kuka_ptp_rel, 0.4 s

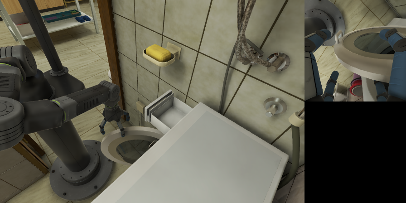R joints 33 83 67 131 80 -68 -65, 295 190 644, 0 0 -100, 96 -28 0, 128, tips 0 -72 147, 72 0 147, 0 72 147, -72 0 147. Camera 734 -118 1362, -39 57 -72, 80 59 3

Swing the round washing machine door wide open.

PTP_REL {A1 -15.89, A2 4.17, A3 2.59, A4 -5.24, A5 0.17, A6 -3.64, A7 11.17}
GRIP(126.2)
